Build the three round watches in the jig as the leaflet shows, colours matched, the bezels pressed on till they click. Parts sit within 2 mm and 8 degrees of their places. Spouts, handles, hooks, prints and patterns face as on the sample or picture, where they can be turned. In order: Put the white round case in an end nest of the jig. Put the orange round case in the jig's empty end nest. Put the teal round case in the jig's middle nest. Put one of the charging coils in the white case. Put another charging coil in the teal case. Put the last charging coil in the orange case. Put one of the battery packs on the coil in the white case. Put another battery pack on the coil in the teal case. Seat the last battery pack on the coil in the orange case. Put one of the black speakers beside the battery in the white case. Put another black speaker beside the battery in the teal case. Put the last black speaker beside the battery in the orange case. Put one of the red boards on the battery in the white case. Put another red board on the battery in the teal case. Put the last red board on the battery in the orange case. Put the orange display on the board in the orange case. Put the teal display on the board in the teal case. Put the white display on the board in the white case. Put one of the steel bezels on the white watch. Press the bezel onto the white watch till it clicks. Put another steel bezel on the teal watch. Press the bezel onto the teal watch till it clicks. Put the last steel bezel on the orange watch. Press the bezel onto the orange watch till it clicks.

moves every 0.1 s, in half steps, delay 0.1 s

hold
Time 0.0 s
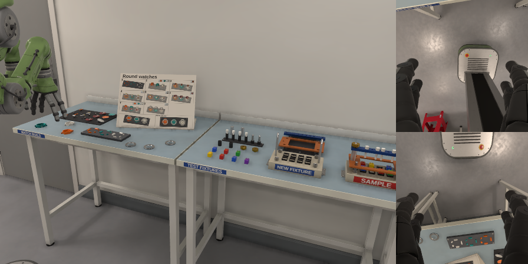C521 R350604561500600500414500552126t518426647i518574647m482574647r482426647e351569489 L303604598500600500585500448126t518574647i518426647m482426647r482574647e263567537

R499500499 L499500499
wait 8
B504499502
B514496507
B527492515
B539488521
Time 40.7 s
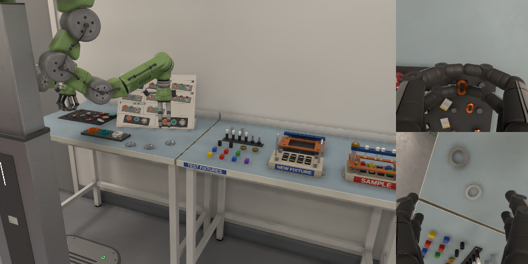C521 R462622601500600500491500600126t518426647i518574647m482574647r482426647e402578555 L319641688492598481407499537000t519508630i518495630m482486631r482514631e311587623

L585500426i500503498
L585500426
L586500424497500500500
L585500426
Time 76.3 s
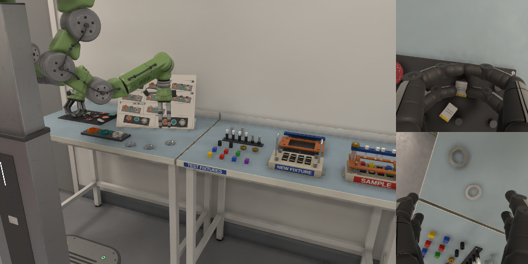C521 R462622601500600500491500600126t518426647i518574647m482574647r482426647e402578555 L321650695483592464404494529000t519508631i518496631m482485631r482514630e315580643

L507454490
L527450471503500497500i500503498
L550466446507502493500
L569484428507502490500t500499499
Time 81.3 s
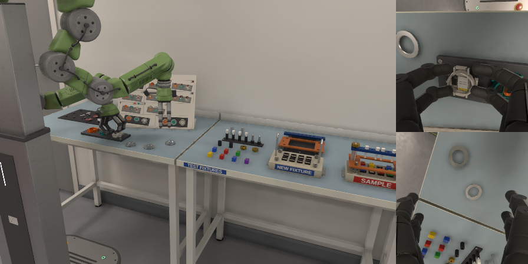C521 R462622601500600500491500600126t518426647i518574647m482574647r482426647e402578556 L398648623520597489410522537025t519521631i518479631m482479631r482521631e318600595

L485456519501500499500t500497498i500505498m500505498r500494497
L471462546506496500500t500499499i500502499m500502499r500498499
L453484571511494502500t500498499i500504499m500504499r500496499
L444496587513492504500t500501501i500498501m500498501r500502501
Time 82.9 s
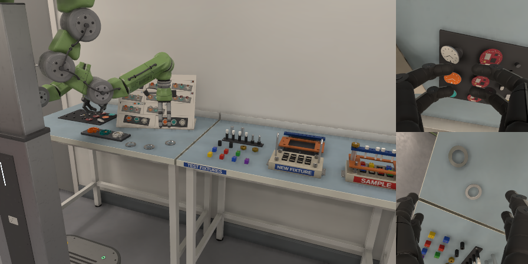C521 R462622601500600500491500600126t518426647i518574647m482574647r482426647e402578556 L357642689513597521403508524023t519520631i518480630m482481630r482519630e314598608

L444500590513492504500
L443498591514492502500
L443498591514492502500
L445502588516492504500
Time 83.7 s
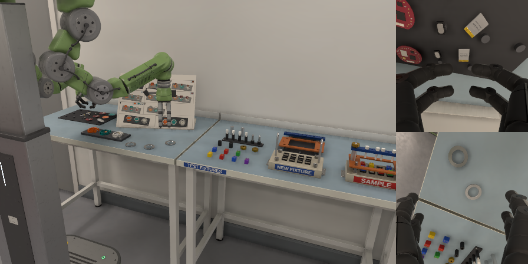C521 R462622601500600500491500600126t518426647i518574647m482574647r482426647e402578555 L336645723506593536401501515023t519520631i518480630m482481630r482519630e313592625

hold
hold
hold
hold
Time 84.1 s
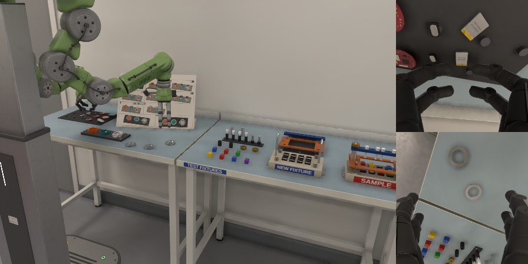C521 R462622601500600500491500600126t518426647i518574647m482574647r482426647e402578555 L335647723506593537401500515023t519520631i518480630m482481630r482519630e313592626

hold
L501512499501498501500
L501522499
L501526499
L501520499
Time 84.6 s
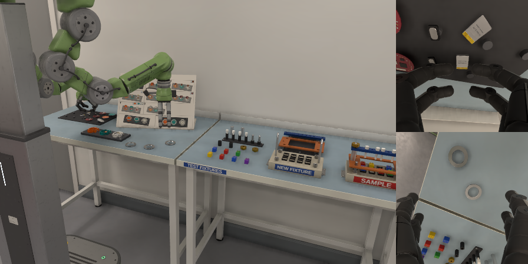C521 R462622601500600500491500600126t518426647i518574647m482574647r482426647e402578555 L336650724505593537401500515023t519520631i518480630m482481630r482519630e313592626

L500512497
hold
Li500500501
hold
Lt500497501i500502501m500502501r500498501
Lt500495500i500504500m500505500r500495500
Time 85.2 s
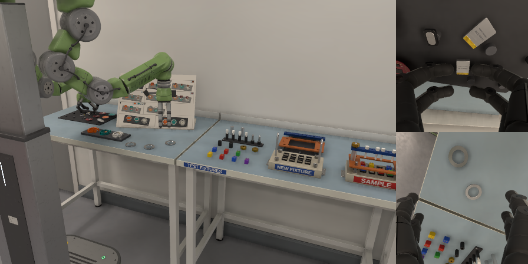C521 R462622601500600500491500600126t518426647i518574647m482574647r482426647e402578555 L336652724505593537401500515023t519520630i518481630m482481630r482519630e313592626

Li500505500
Lt500497501i500505501m500505500r500495500
Lt500498501i500504501m500505500r500495500
Lt500503500i500499500m500505500r500495500
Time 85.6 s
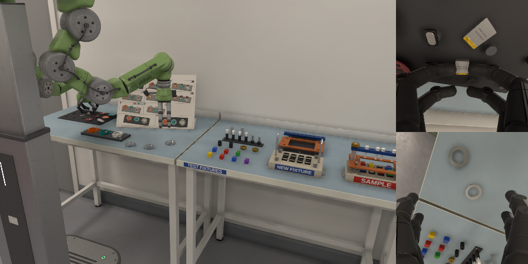C521 R462622601500600500491500600126t518426647i518574647m482574647r482426647e402578555 L336652724505593537401500515013t519515630i518485630m482486631r482514631e313592626

Lm500505500r500495500
Lm500505500r500495500
Li500499501m500505500r500495500
Lt500499501m500503500r500498500
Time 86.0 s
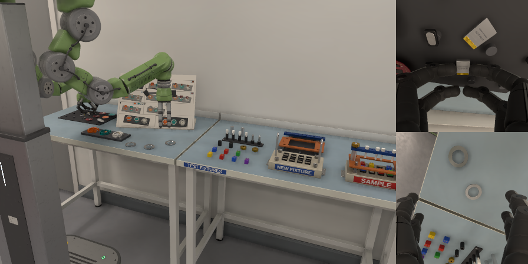C521 R462622601500600500491500600126t518426647i518574647m482574647r482426647e402578555 L336652724505593537401500515015t519517629i518485629m482491631r482509631e313592626

Lt500497500i500503500m500503498r500497498
Lt500494499i500506498m500506496r500494496
Lt500494498i500508497m500507495r500493495
Lt500497499i500505498m500504497r500495497
Lm500504498r500496498
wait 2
L500474494
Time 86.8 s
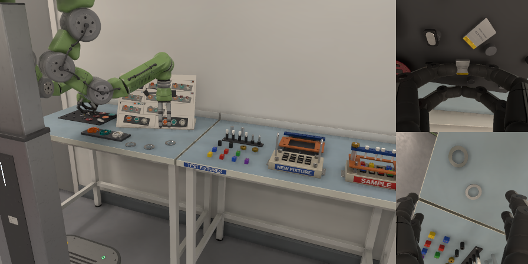C521 R462622601500600500491500600126t518426647i518574647m482574647r482426647e402578555 L336652724505593537401500515013t519515630i518486630m482494630r482506630e313592626

L504450487
L521444460501502499500t500495499i500506498m500505498r500494498
L540460428501506499500t500495498i500507497m500506497r500494497
L549478406500508500500t500494497i500508496m500507496r500492496
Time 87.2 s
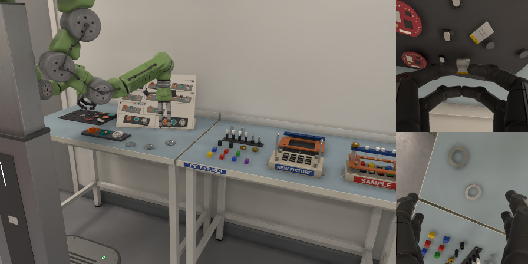C521 R462622601500600500491500600126t518426647i518574647m482574647r482426647e402578555 L339644718506593538401500516012t519514631i518486630m482494630r482506630e313593623

L551492400500508500500t500493496i500510495m500509495r500491495
L553500399500508500500
L555500399500510500500
L554500400499510499500
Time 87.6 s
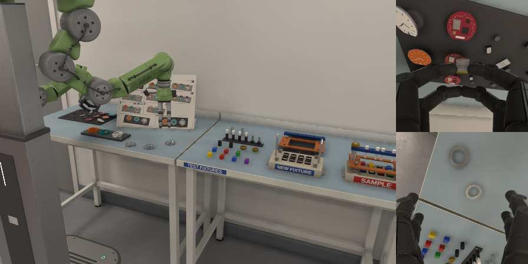C521 R462622601500600500491500600126t518426647i518574647m482574647r482426647e402578555 L350642698508592538402500521012t519514631i518486630m482494630r482505630e313598608

L553500399499508499500
L553500399499508499500
L553500399500508500500
L554500400500508500500
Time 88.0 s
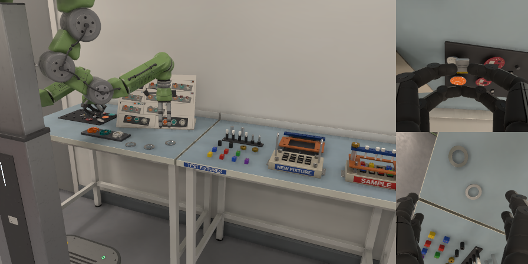C521 R462622601500600500491500600126t518426647i518574647m482574647r482426647e402578556 L362642677511592537404500527012t519514631i518486630m482494630r482505630e310600596

L554500400499510499500
L553500402499510499500
L551502400499508499500
L551500400499508499500
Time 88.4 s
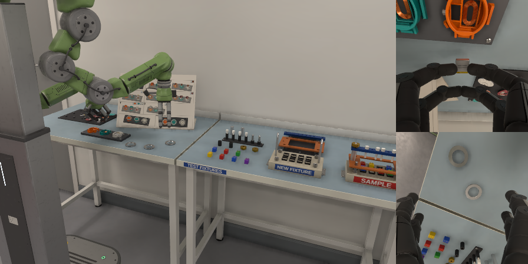C521 R462622601500600500491500600126t518426647i518574647m482574647r482426647e402578556 L374642657513592537406500533012t519514631i518486631m482494630r482505630e306601589

L549502406499508499500
L538512429499508499500
L522520455
L509516481
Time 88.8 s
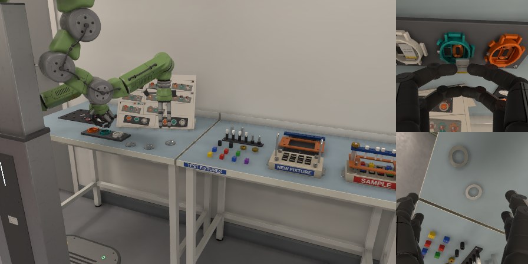C521 R462622601500600500491500600126t518426647i518574647m482574647r482426647e402578556 L383644640515592536407500538012t519514631i518486631m482494630r482505630e305601588

Lt499495497i500507497m500506497r500494497
Lt499497498i500505498m500504498r500496498
hold
hold
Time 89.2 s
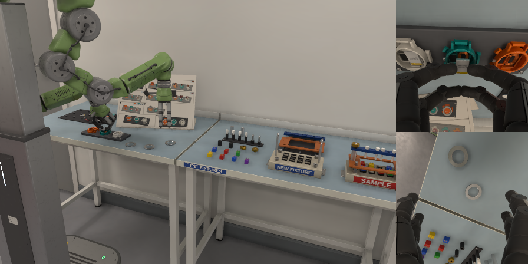C521 R462622601500600500491500600126t518426647i518574647m482574647r482426647e402578556 L384645639515592535408500538012t518514631i518486631m482494630r482506630e304601588

L497506500
L496510502501498501500
L497508500
hold
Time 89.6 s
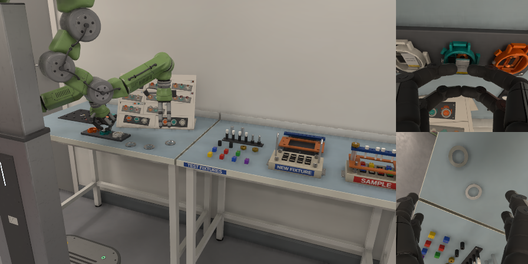C521 R462622601500600500491500600126t518426647i518574647m482574647r482426647e402578556 L384647639514592536407500537012t518514631i518486631m482494630r482506630e304601588

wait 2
Lt500498499i500503499m500502499r500498499
Lt500500501i500501500m500501500r500499500
Lt500501500i500499500m500499500r500501500
Lt500502500i500498500m500498500r500502500
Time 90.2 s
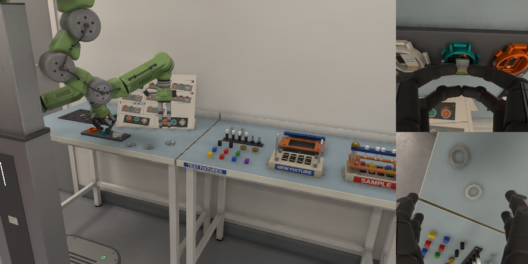C521 R462622601500600500491500600126t518426647i518574647m482574647r482426647e402578556 L384647639514592536407500537012t518514631i518486631m482493631r482506631e304601588

Lt500503500i500497500m500497500r500503500
Lt500507500i500492500m500489500r500512500
Lm500488500r500513500
Lt500503500i500496500
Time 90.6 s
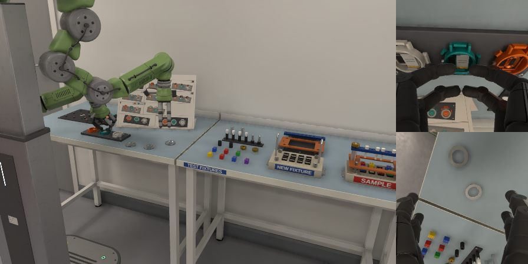C521 R462622601500600500491500600126t518426647i518574647m482574647r482426647e402578556 L384647639514592536407500537022t518519631i518481631m482486631r482513631e304601588

hold
Li500501500
hold
Lt501500500
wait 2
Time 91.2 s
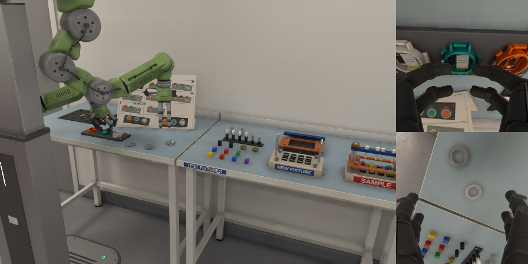C521 R462622601500600500491500600126t518426647i518574647m482574647r482426647e402578556 L384647639514592536407500537026t519521631i518479631m482480631r482521631e304601588

L490480507501498499500t500503500i500497500m500497500r500503500
L482462519499496499500
L466468540493484499500m500497500
L451486561489472498500
